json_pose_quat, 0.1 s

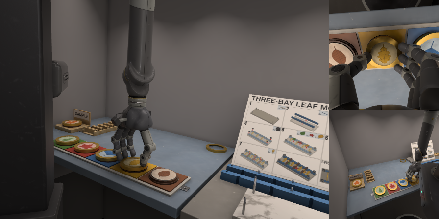R 149 -315 49, 1 0 -100, 83 56 0, 65, tips 0 -42 176, 30 40 178, 0 46 178, -30 38 178. Base. Camera -583 -177 358, 94 -30 -19, -29 -95 7
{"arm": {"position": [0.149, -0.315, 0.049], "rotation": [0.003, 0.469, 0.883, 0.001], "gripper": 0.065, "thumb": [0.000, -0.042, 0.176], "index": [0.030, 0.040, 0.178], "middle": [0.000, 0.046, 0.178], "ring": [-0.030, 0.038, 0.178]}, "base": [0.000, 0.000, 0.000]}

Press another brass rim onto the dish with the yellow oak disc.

{"arm": {"position": [0.149, -0.315, 0.043], "rotation": [0.001, 0.469, 0.883, 0.001], "gripper": 0.050, "thumb": [0.000, -0.023, 0.172], "index": [0.030, 0.032, 0.176], "middle": [0.000, 0.031, 0.177], "ring": [-0.030, 0.033, 0.177]}}
